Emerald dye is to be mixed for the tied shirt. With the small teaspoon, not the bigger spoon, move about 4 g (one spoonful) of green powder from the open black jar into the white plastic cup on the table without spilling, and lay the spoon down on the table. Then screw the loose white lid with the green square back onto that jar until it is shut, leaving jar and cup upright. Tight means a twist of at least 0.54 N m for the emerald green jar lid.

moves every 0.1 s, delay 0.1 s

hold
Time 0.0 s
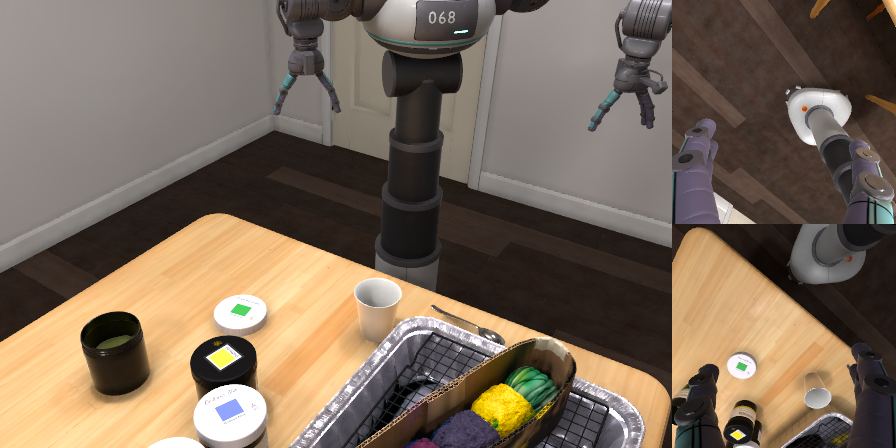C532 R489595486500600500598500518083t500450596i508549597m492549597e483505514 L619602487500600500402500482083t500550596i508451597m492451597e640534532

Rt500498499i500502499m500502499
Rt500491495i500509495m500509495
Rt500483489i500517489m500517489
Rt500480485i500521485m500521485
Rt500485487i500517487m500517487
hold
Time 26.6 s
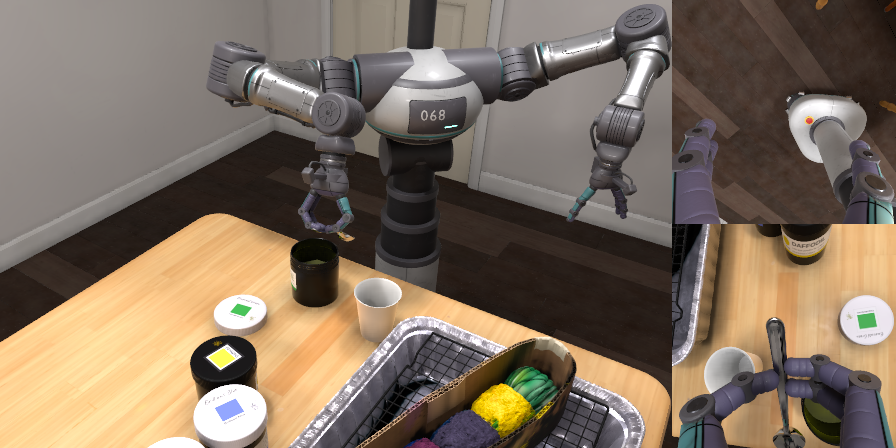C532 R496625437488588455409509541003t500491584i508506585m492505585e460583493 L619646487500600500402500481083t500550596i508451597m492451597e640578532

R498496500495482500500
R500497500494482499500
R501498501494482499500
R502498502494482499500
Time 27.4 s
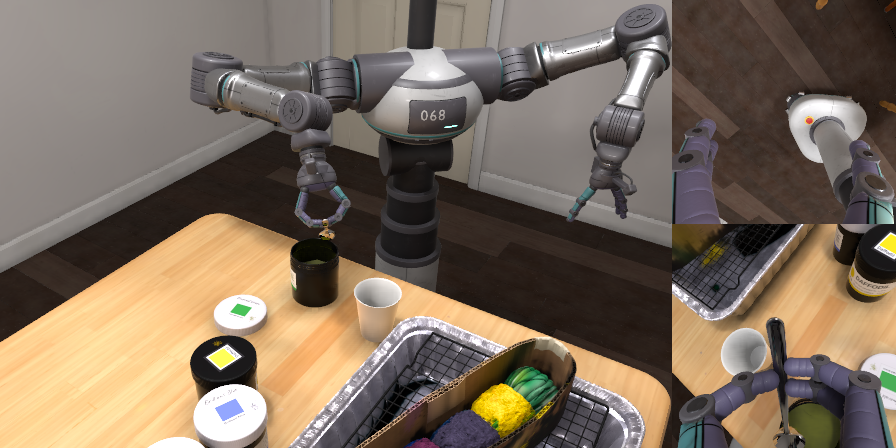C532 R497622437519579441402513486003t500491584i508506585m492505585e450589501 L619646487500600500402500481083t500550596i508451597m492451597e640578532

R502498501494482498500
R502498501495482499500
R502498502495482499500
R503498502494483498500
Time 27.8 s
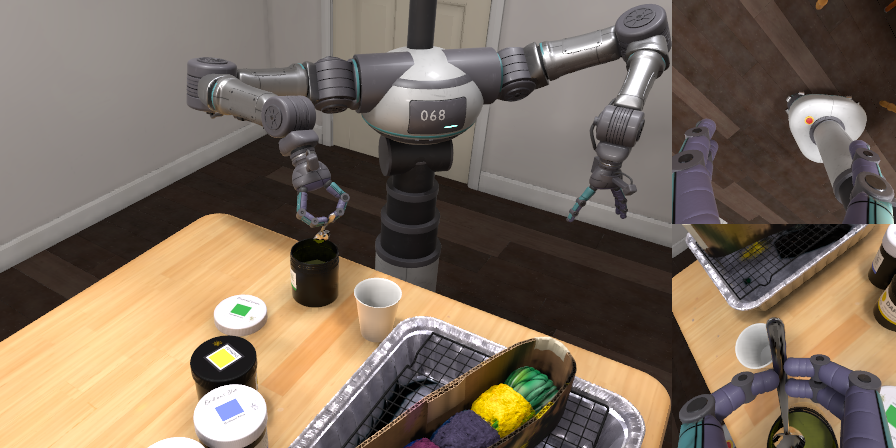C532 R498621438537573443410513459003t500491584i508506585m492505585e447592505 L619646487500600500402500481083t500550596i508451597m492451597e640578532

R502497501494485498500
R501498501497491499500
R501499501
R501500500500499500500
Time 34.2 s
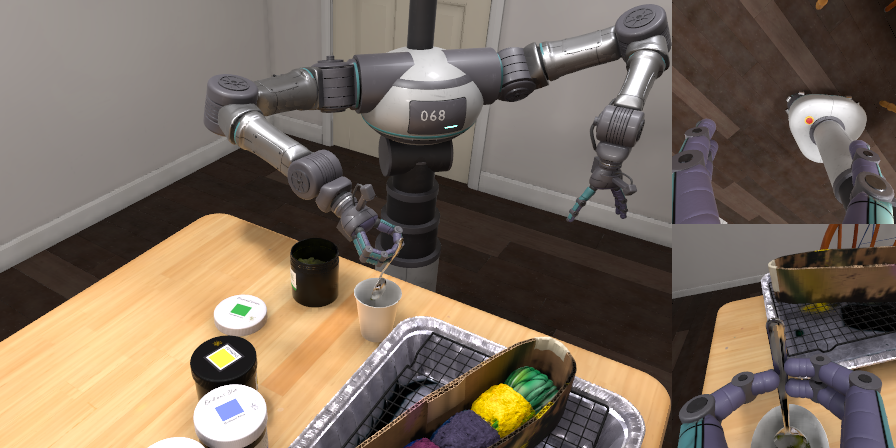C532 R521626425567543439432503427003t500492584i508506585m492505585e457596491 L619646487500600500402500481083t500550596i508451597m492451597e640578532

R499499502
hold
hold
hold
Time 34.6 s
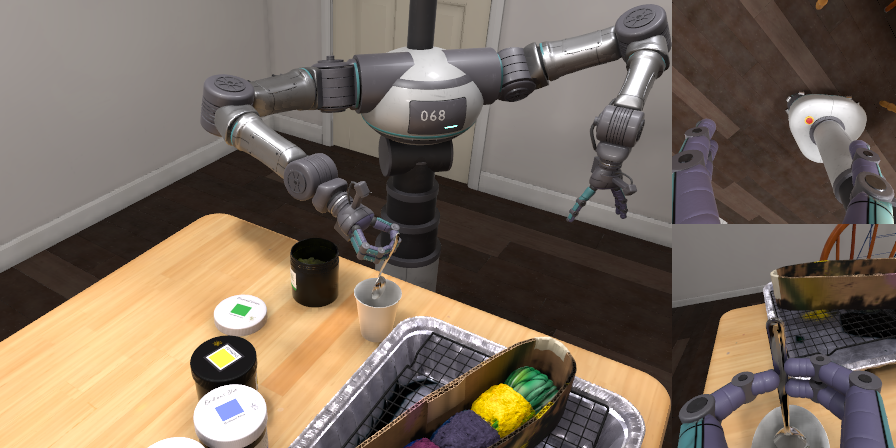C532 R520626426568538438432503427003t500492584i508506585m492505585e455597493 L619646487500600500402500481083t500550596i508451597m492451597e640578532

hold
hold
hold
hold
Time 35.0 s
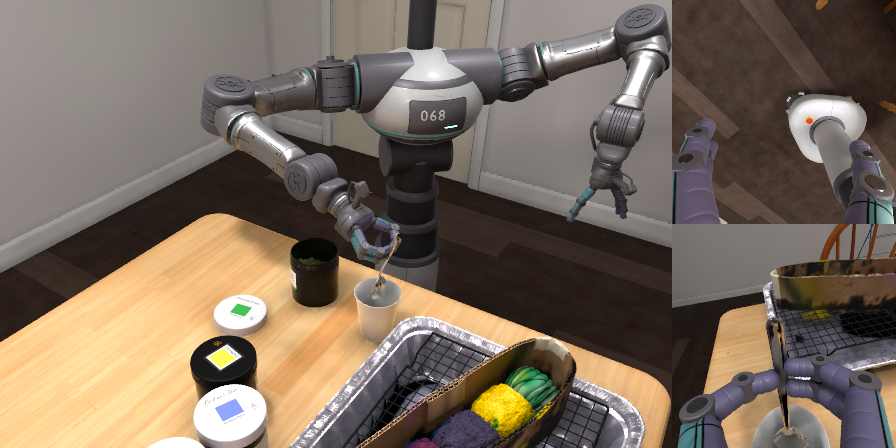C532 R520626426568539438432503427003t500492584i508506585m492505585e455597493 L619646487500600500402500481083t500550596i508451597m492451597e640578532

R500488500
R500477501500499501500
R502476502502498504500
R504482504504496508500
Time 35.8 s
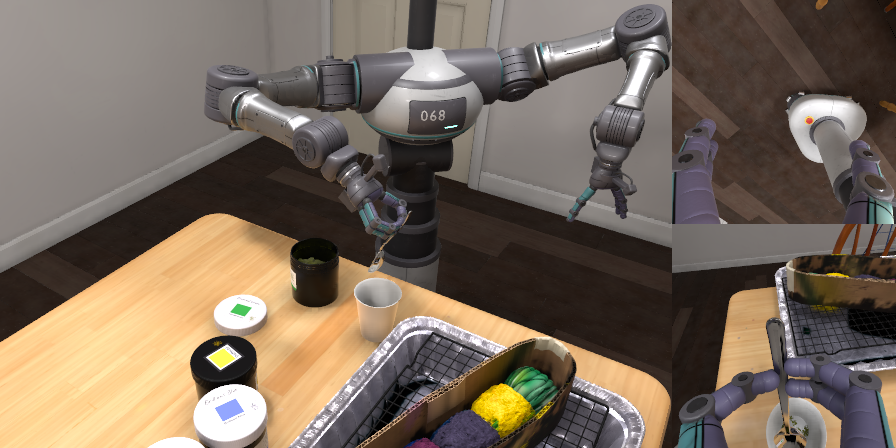C532 R524618429565557449439497420003t500492584i508506585m492505585e457592492 L619646487500600500402500481083t500550596i508451597m492451597e640578532

R508508507507492515500
R508507507507492515500
R509507508508492515500
R509508508508493515500
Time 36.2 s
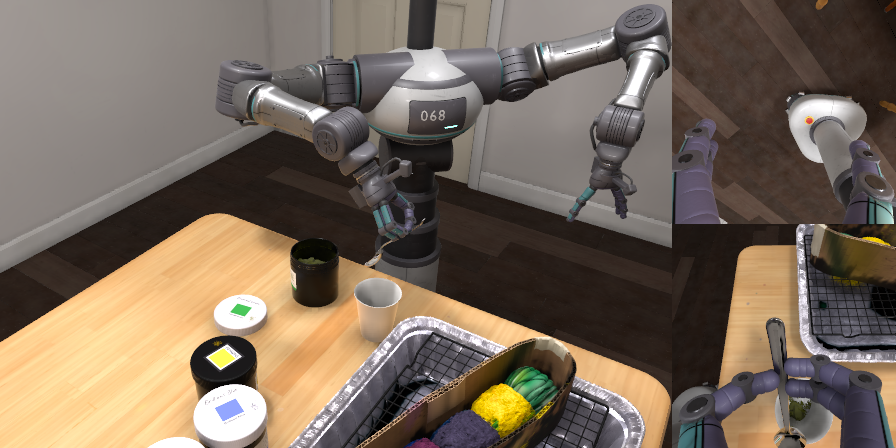C532 R527622432555575464451494413003t500492584i508506585m492505585e463588487 L619646487500600500402500481083t500550596i508451597m492451597e640578532

R509509507508493516500
R509509507507492516500
R509510508507492515500
R509511508508492515500
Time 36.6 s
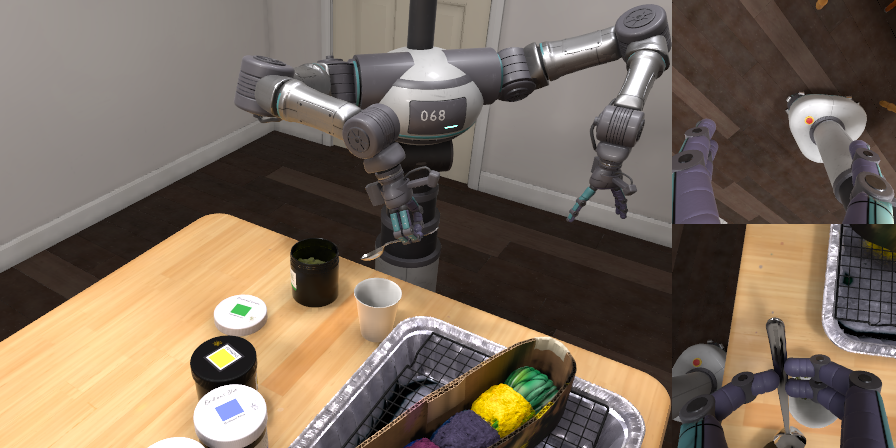C532 R531626435539590479463494407003t500492584i508506585m492505585e472585483 L619646487500600500402500481083t500550596i508451597m492451597e640578532

R509511507508492515500
R509512507507492515500
R509513508507493515500
R510513508508493515500
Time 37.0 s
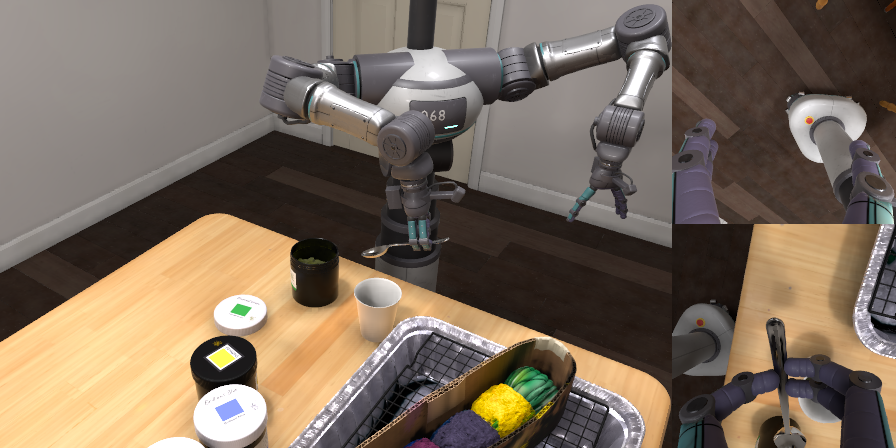C532 R534632439519598493475498403003t500492584i508506585m492505585e483584479 L619646487500600500402500481083t500550596i508451597m492451597e640578532

R510512508508492515500
R509514508507492515500
R509519508507492515500
R509525507507493515500
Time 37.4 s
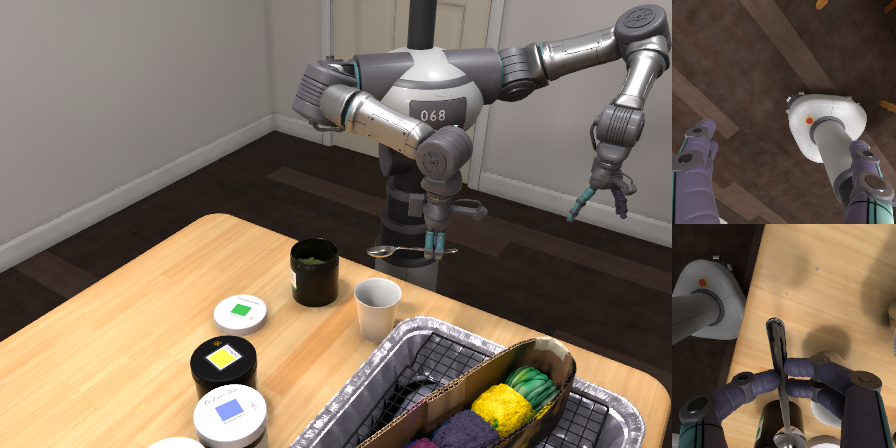C532 R538638443497600505486505401003t500492584i508506585m492505585e496586476 L619646487500600500402500481083t500550596i508451597m492451597e640578532

R506532505505495511500
R503538503503497506500
R501541501
R500540500
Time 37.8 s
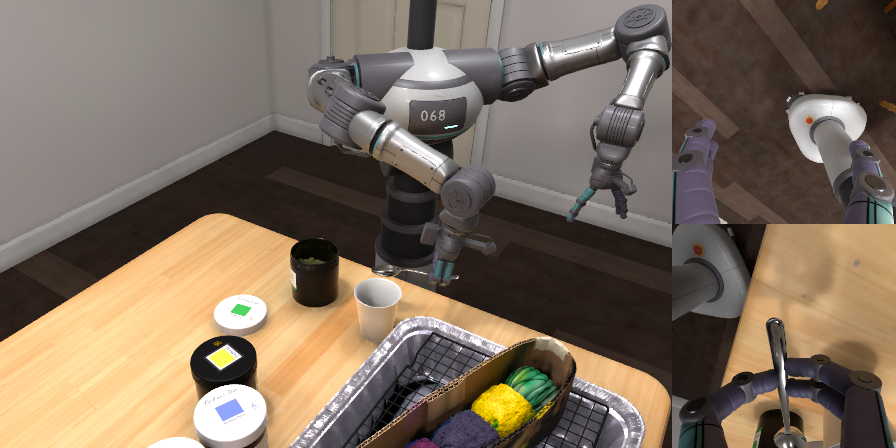C532 R540653445482598512491510401003t500492584i508506585m492505585e507595475 L619646487500600500402500482083t500550596i508451597m492451597e640578532

R500531501
R500521500
R500513500
R500509500
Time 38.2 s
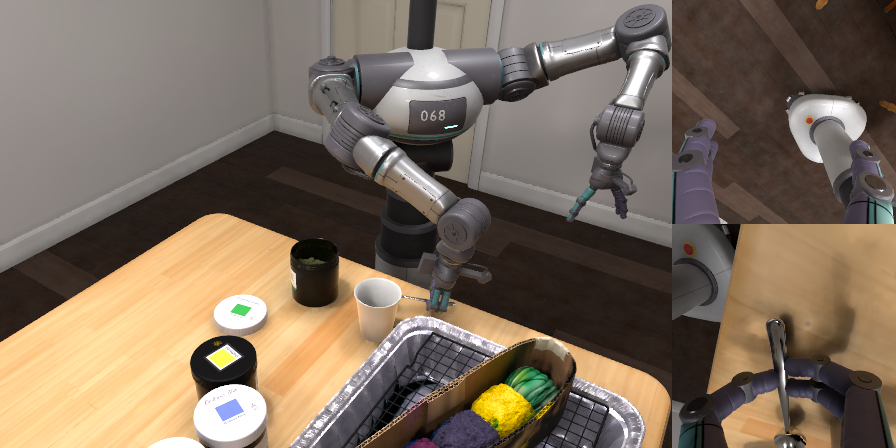C532 R540665444483598511491510401003t500492584i508506585m492505585e509603475 L619646487500600500402500481083t500550596i508451597m492451597e640578532

hold
hold
hold
Rt500503498i500498499m500499500
Rt500501500i500499500m500499500
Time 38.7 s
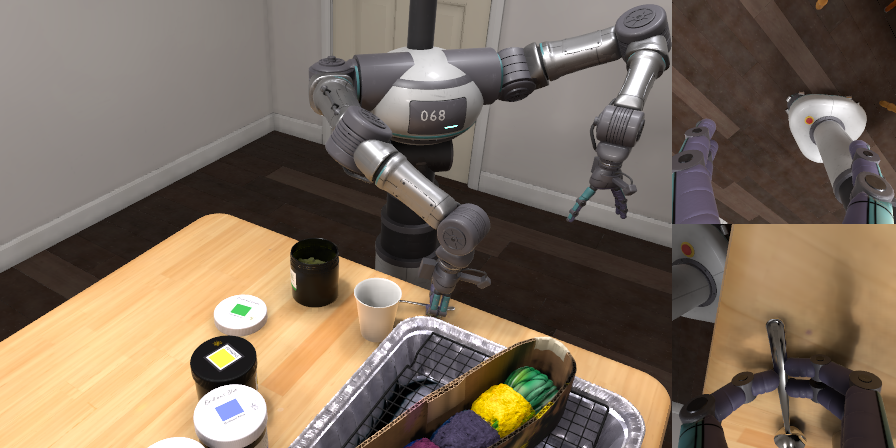C532 R540666444483598511491510401003t500492584i508506585m492505585e510604475 L619646487500600500402500481083t500550596i508451597m492451597e640578532

Rt500499500i500501500m500501500
hold
Rt500498500i500502500m500502500
Rt500498500i500503500m500502500
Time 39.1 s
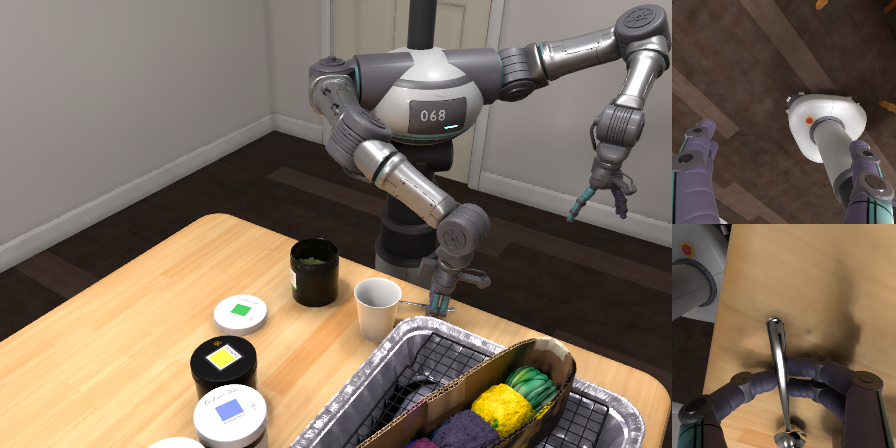C532 R540666444483598511491510401004t500491584i508507585m492506585e510604475 L619646487500600500402500481083t500550596i508451597m492451597e640578532

Rt500495500i500506500m500507500
Rt500497500
Rm500505499
hold
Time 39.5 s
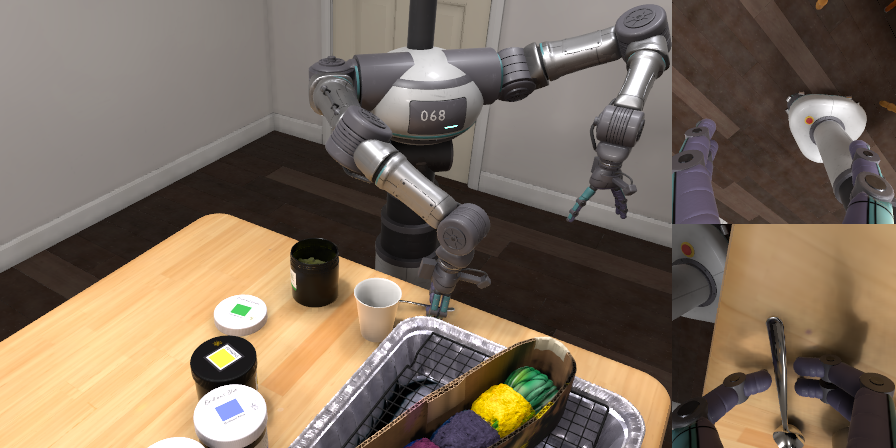C532 R540666444483598511491510401014t500487584i508512585m492512585e510604475 L619646487500600500402500481083t500550596i508451597m492451597e640578532

hold
hold
R500494500
R500484500
R500474501
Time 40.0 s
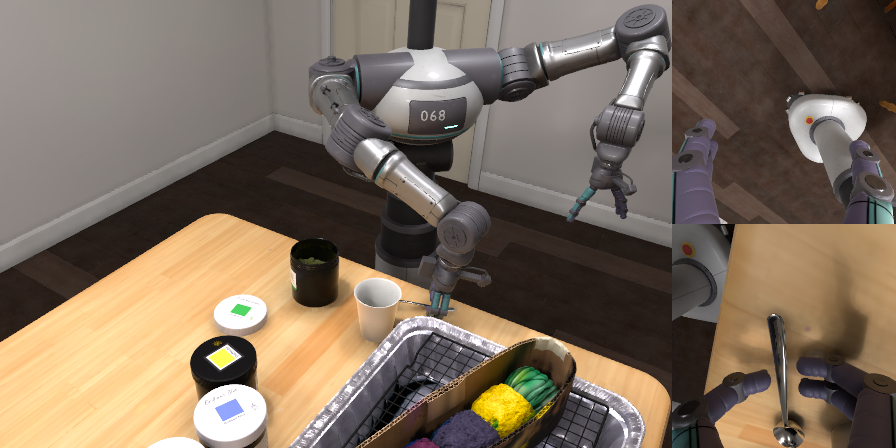C532 R540665444483598511491510401015t500487584i508513585m492513585e510604475 L619647487500600500402500481083t500550596i508451597m492451597e640578532

R500465501
R500461500
R500460500
R499464500
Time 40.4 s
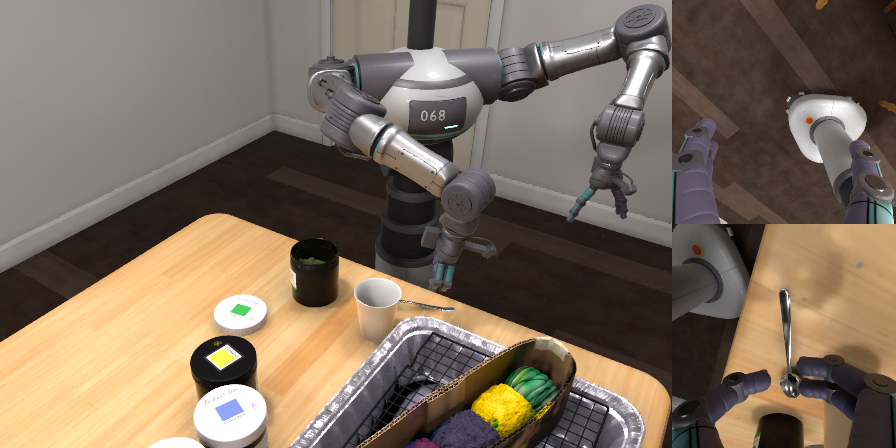C532 R540650445483598511491510401015t500487584i508513585m492513585e507596475 L619646487500600500402500481083t500550596i508451597m492451597e640578532

R499472500
R500483500
R500493500
hold
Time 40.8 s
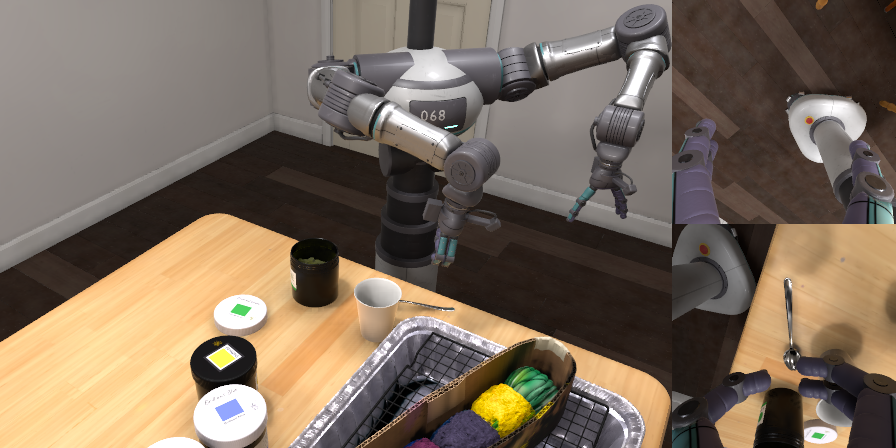C532 R540639444483598511491510401015t500487584i508513585m492513585e507590476 L619647487500600500402500481083t500550596i508451597m492451597e640578532

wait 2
Rt500492506i500508506m500507506
Rt500472510i500528510m500527510
Rt500453502i500549502m500549502
Rt500451490i500551489m500551489
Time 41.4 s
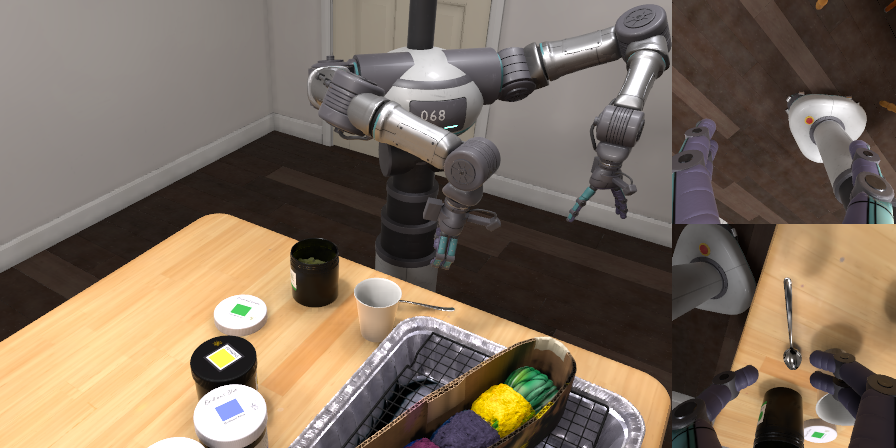C532 R540639444483598511491510401046t500471593i508528594m492528594e507589476 L619646487500600500402500481083t500550596i508451597m492451597e640578532

Rt500465485m500536485
Rt500482487i500517488
hold
hold
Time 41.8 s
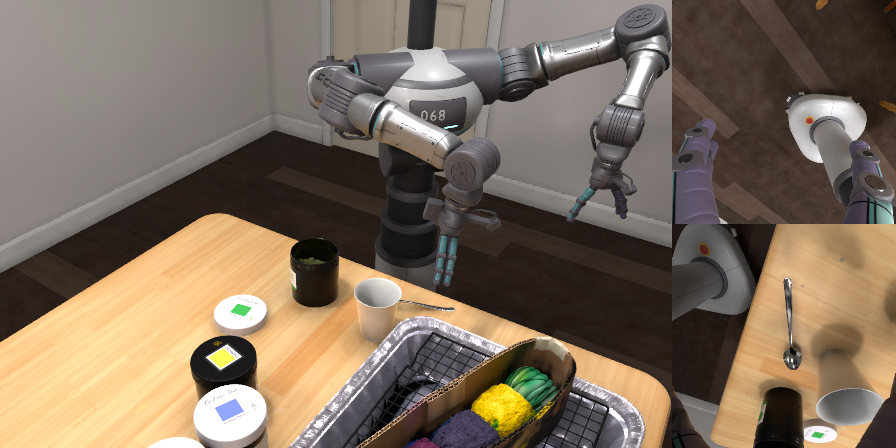C532 R540639444483598511491510401083t500428580i508570582m492572581e507589476 L619646487500600500402500481083t500550596i508451597m492451597e640578532

hold
Lt500504498i500496498m500496498
Lt500512493i500488493m500488493
Lt500519487i500481487m500481487
Lt500519485i500480485m500480485
hold
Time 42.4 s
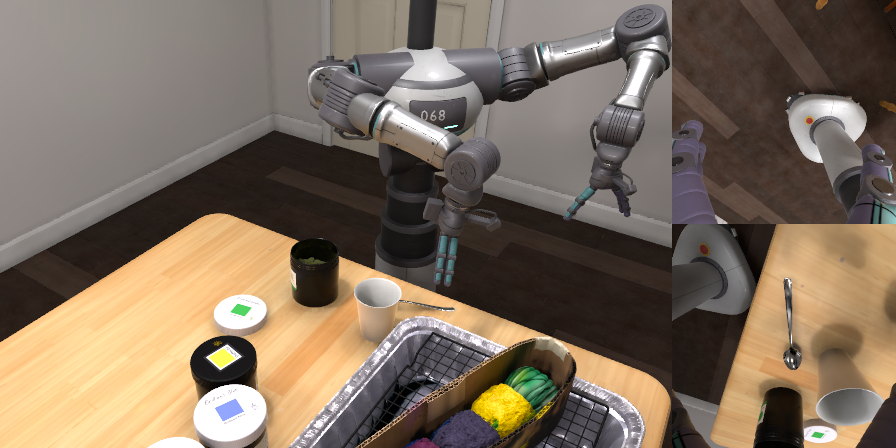C532 R540639444483598511491510401083t500427579i508573580m492573580e507589476 L619646487500600500402500481083t500560590i508441591m492441591e640578532

hold
hold
hold
R487499500499500499500t500501502i500498502m500499502 L489497497496505500500t500499501i500501501m500501501
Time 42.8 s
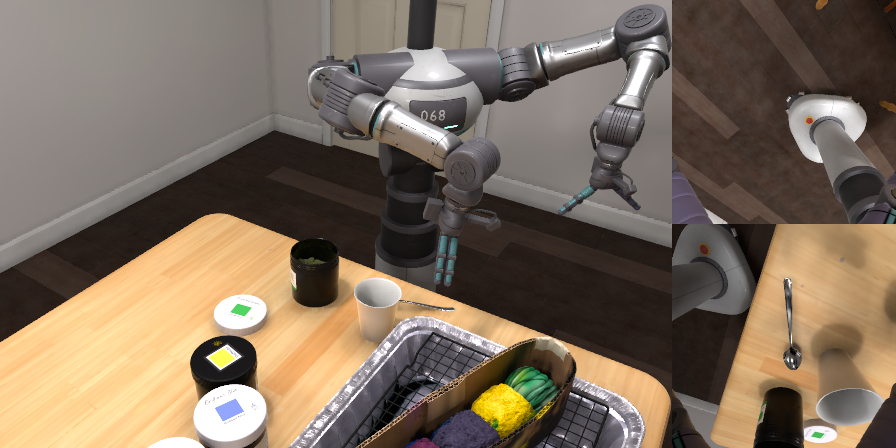C532 R540639444483598511491510401083t500427579i508573580m492573580e507589476 L619646487500600500402500481083t500572579i508427580m492427580e640578532

R473499499499500498500t500505505i500495505m500495505 L477494493491510501500t500495504i500505504m500505504
R457499497499500497500t500508507i500492507m500492507 L464490489486514502500t500492507i500508507m500508507
R448499496498500497500t500510508i500490508m500490508 L456488486482518502500t500490508i500510507m500510507
R442499496497500497500t500506505i500494505m500494505 L452487484481520502500t500495505i500505504m500505504
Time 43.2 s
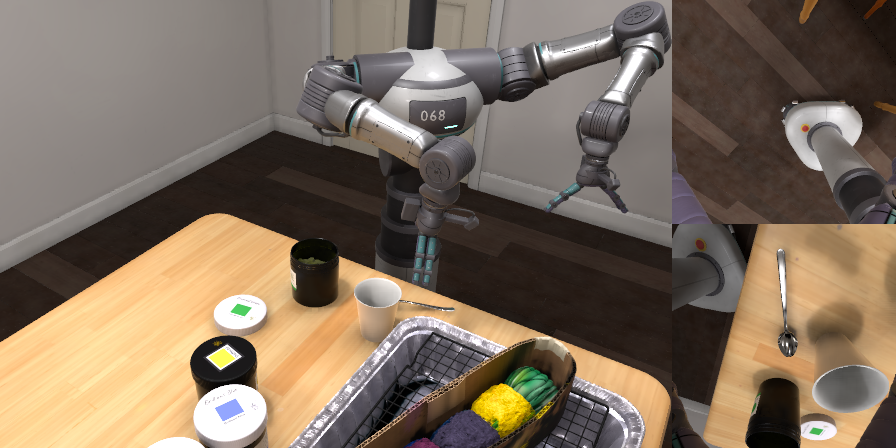C532 R530639444485598510492509401083t500432583i508569584m492569584e495587476 L610644484498599488400497495083t500568583i508432585m492432585e639576530

R441499496497500496500t500499499i500499500m500499500 L450487484481521502500t500497503i500504503m500504503
R441499496498500496500t500495496i500502498 L450488486481521503500i500505503m500505503
R441499497498500497500t500498499i500499501m500498501 L449490488481520504500t500498501
R441499496497500497500t500504503i500496502m500496503 L448493493483519506500t500498501i500503502m500503502
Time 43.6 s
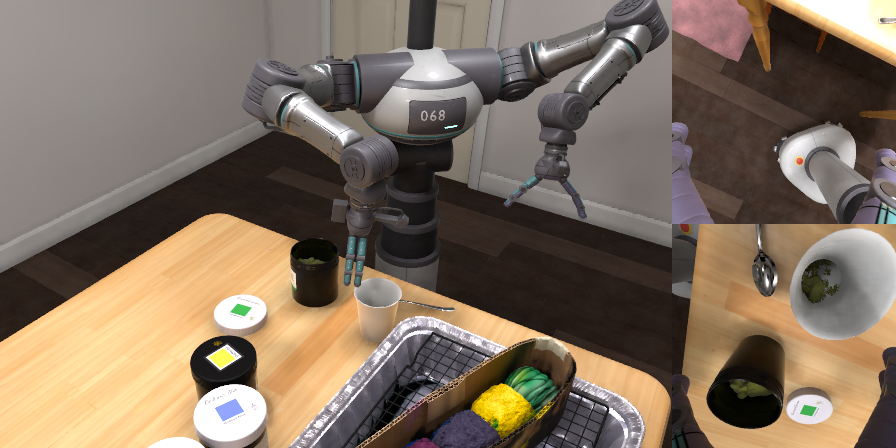C532 R505639442491599506492505400083t500434585i508564588m492564588e474587482 L588639477487592463404497526083t500563588i508439589m492439589e632571523

R441500496498500496500t500503503i500496503 L447495499485518508500t500500499i500500501m500500501
R441499496498500496500i500498501 L448497503486517509500t500490506i500509505m500509505
R443500496497501497500t500503502i500499501 L448499505487517509500t500499501i500501500m500501500e489523472
R450507497498501497500t500501500 L447500505487517510500t500499501
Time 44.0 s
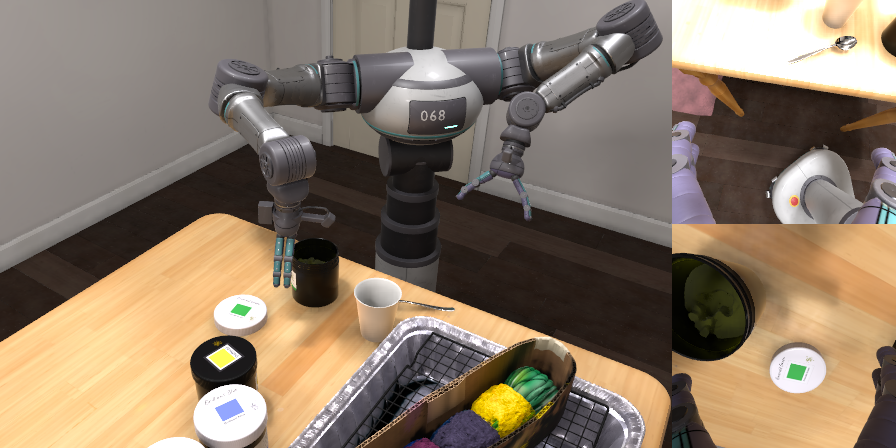C532 R479639440497600503492502400083t500436587i508561590m492560590e460590490 L565636475466579449415497552083t500560589i508442592m492442592e625573513

R461515497499500498500 L447500505487516511500
R478520498499500499500t500500499 L448500505488516510500
R493521500t500502502 L449501504488516510500
R500513500t500502502 L452505499487513512500
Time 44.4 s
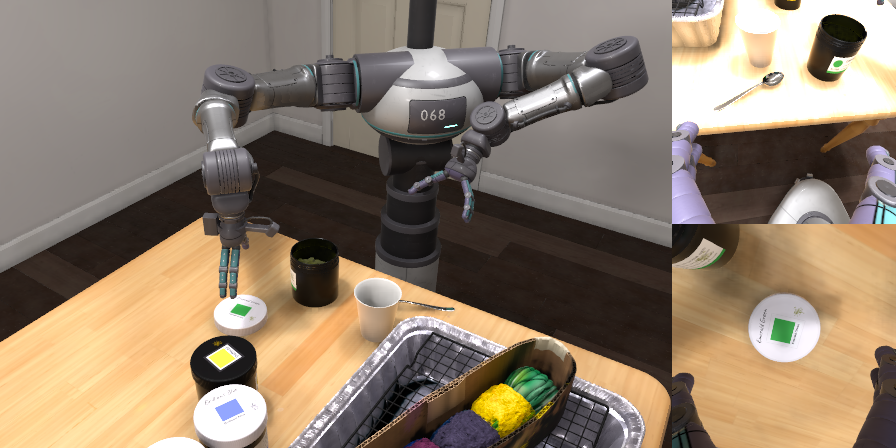C532 R462644439500600500491500400083t500438588i508560590m492560591e455594493 L542636478442562447431497572083t500559590i508442591m492442591e617585501

R501504500 L457511494487510513500
L464516490487506514500
L470520486488502516500
L473522484488501516500
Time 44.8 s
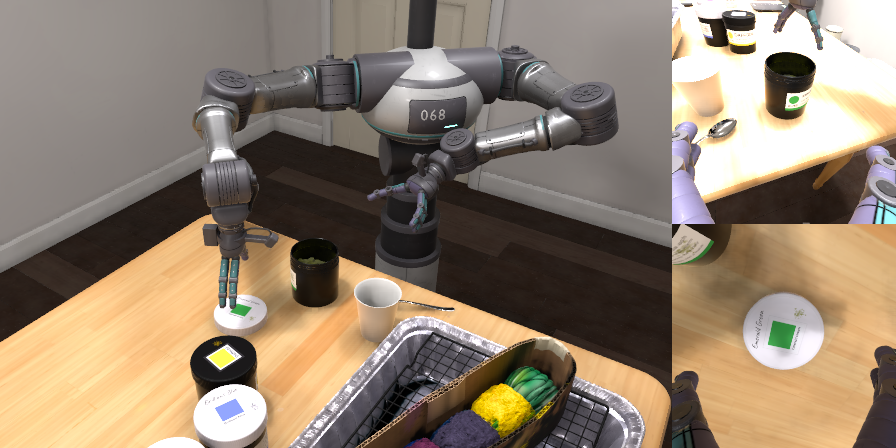C532 R462648439500600500491500400083t500439590i508560591m492560591e455595493 L523640476425540447443500582083t500559590i508442591m492442591e607604494

L475523483488500516500
L479520486490500513500
L484515490493500510500
L492508494496500506500
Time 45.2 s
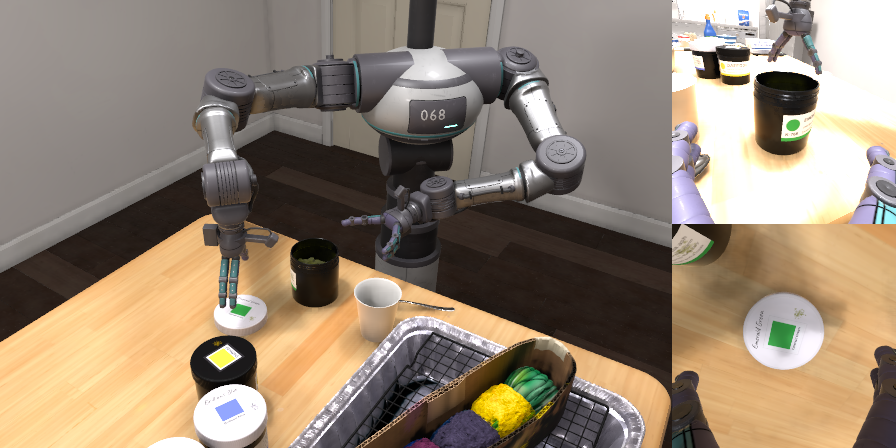C532 R462648439500600500491500400083t500440590i508560591m492560591e455595493 L512649469419513443443500582083t500559590i508442591m492442591e600629498

L498503498
hold
hold
hold
R500512500t500502502i500497502m500497502 L491504495t500499501
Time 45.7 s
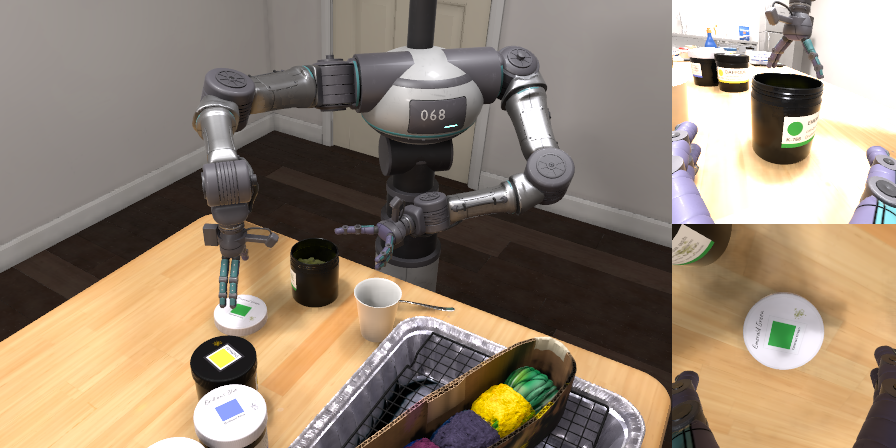C532 R462648439500600500491500400083t500440590i508560591m492560591e455595493 L510651467418507443443500582083t500559590i508442591m492442591e598634501

R500523500t500502501i500498501m500498501 L482508489t500496503i500503503m500503503
R499526500t500508504i500493503m500494503 L479509486500500499500
R500525500t500503502i500497502m500497502 L479508486t500499500i500501501m500501501
R500522500t500501501 L480506487t500488505i500508504m500508504
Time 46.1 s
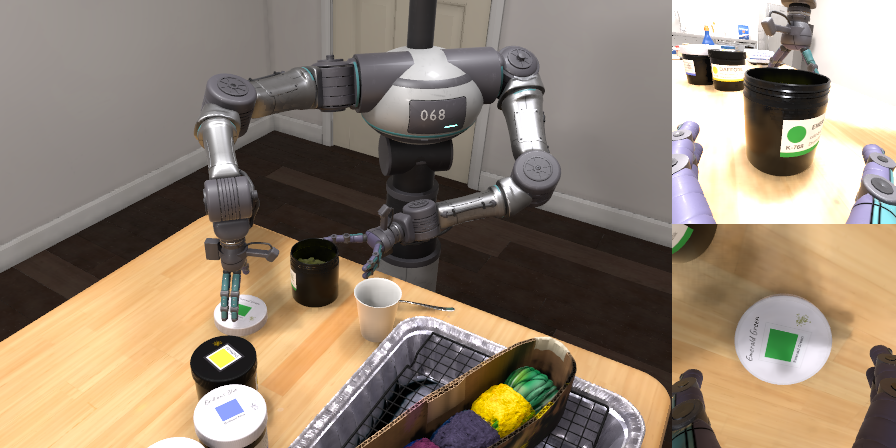C532 R462656439500600500491500400083t500443592i508557592m492557592e456598492 L504654463418507443443500582083t500556593i508443593m492443593e591636501

R500519500 L481504487t500499501i500502501m500502501e475508507
R500511500 L483503488t500501500e476507508
L486503490e478504507
L492502494
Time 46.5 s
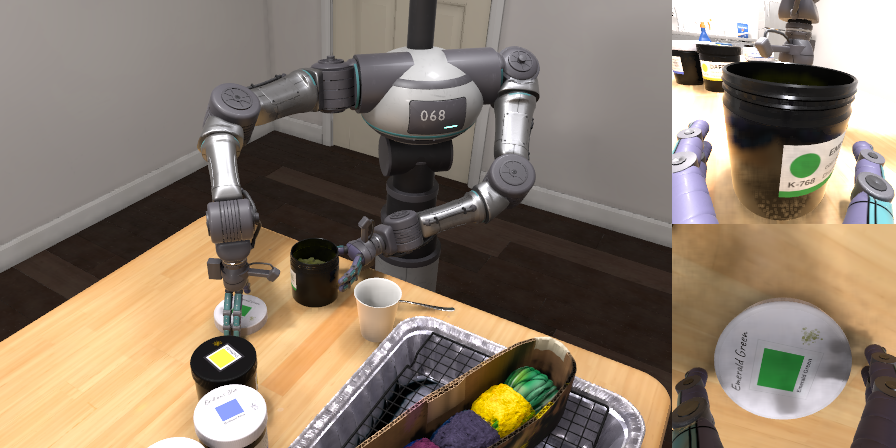C532 R462664439500600500491500400083t500444593i508555593m492555594e457601491 L495656457418507443443500582083t500553595i508447595m492447595e580639503

hold
hold
L500499501
hold
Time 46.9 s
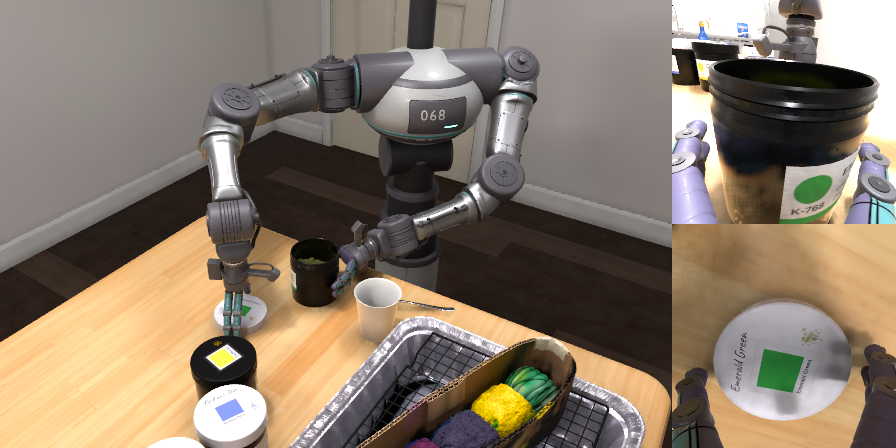C532 R462664439500600500491500400083t500444593i508555593m492555594e457601490 L493657456418507443443500582083t500555593i508446594m492446594e576639505

hold
Rt500504502i500497502m500497502 Lt500497501i500502501m500502501
Rt500507503i500493503m500494503 Lt500493502i500506502m500506502
Rt500510503i500490503m500491503 Lt500490502i500509502m500509502
Rt500511502i500489502m500489502 Lt500489502i500511502m500511502
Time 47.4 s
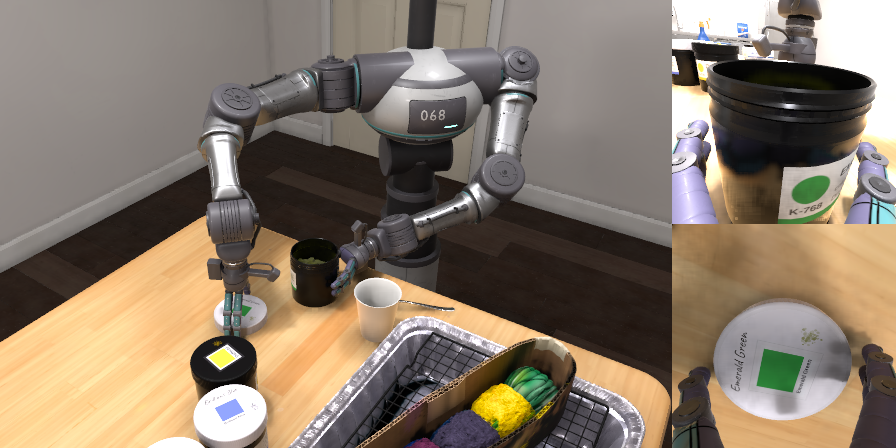C532 R462664439500600500491500400083t500447594i508553595m492553595e457601490 L493657456418507443443500582083t500552595i508448595m492448595e576639505

Ri500490501m500489501 Li500510501m500510501
Rt500501500i500499500m500494500 Lt500493500i500510500m500510500
Rt500509504i500488503m500490503 Lt500495502i500504501m500505501
Rt500528504i500476503m500479503 Lt500479503i500515502m500515502
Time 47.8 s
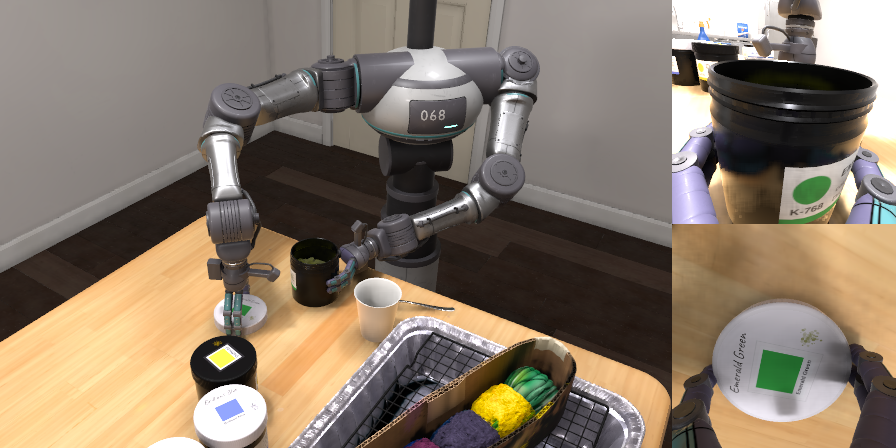C532 R462664439500600500491500400081t500452595i508545596m492544596e457601490 L493657456418507443443500582074t500544596i508458597m492458597e576639505

Rt500542501i500467501m500469502 Lt500462499i500527501m500527501
Lt500458495i500532499m500532499
Rt500545498i500465497m500466498 Lt500458493i500534497m500534497
Lt500459492i500535497m500535497
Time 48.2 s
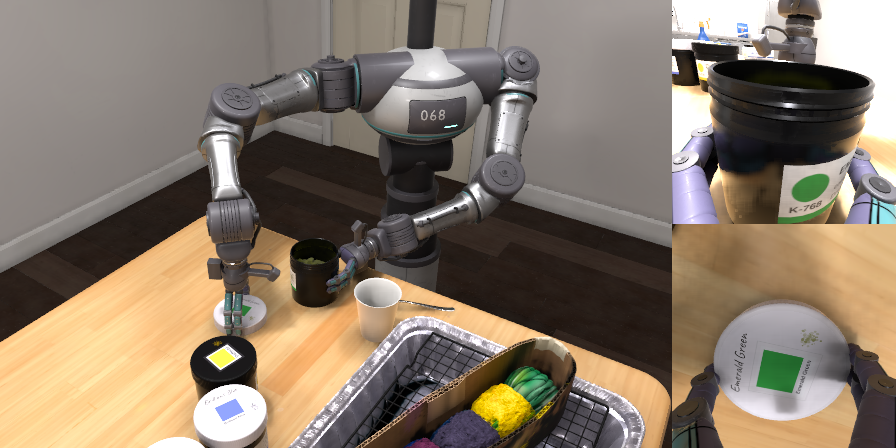C532 R462663439500600500491500400079t500453597i508543597m492543597e457601490 L493657456418507443443500582071t500541597i508459597m492458597e576639505

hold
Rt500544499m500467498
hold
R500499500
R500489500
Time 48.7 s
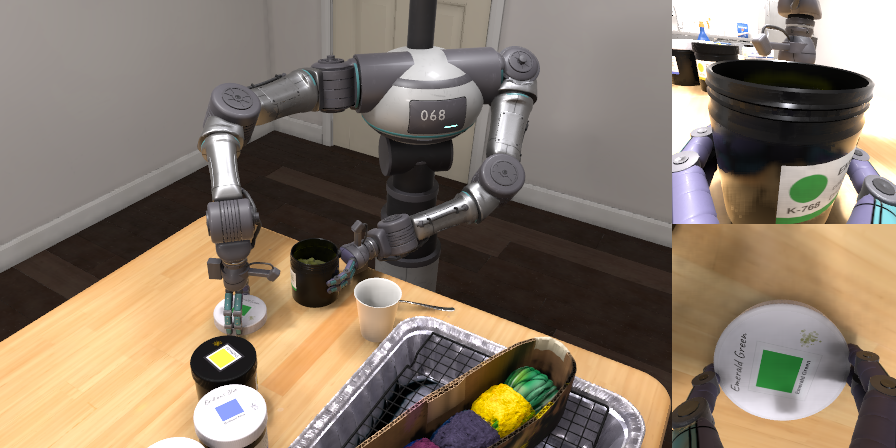C532 R462663439500600500491500400079t500453596i508543597m492542597e457601490 L493657456418507443443500582071t500541597i508458597m492458597e576639505

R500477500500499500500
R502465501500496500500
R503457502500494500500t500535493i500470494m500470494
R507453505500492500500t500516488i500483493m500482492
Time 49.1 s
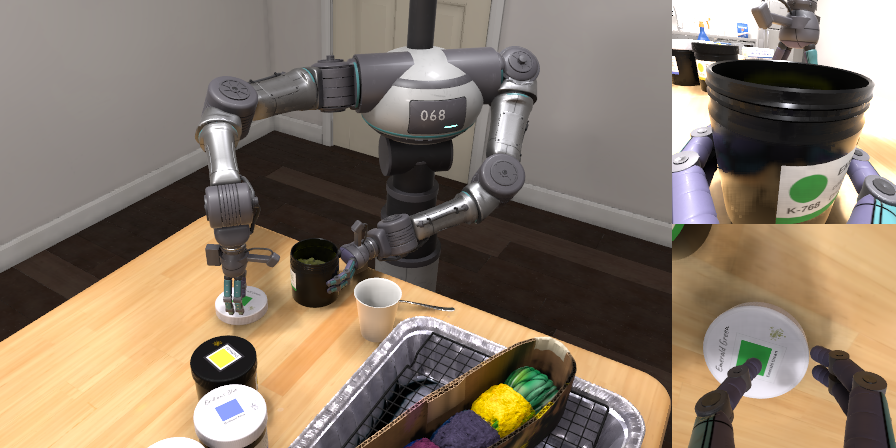C532 R463654439500600500494500400019t500487599i508517596m492518597e456597492 L493657456418507443443500582071t500541597i508458597m492458597e576639504

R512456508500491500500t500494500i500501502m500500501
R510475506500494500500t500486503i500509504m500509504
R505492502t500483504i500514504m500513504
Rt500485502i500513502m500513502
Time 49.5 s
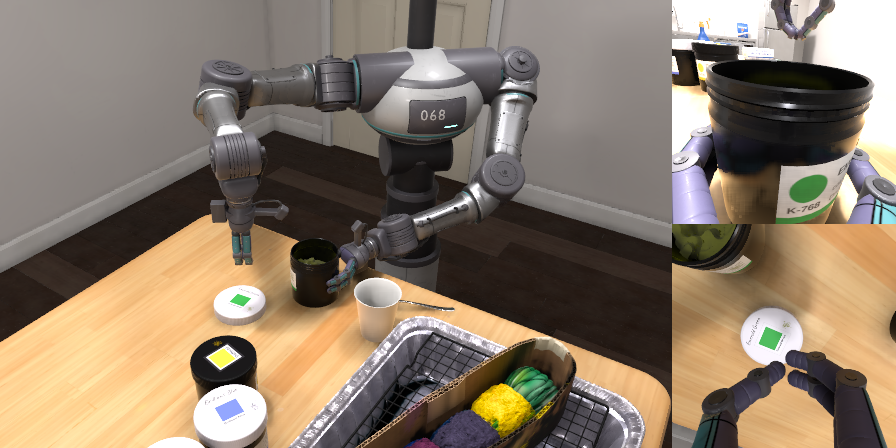C532 R466638441500600500505500400006t500492595i508509595m492509595e454591495 L493657456418507443443500582071t500541597i508458597m492458597e576639505

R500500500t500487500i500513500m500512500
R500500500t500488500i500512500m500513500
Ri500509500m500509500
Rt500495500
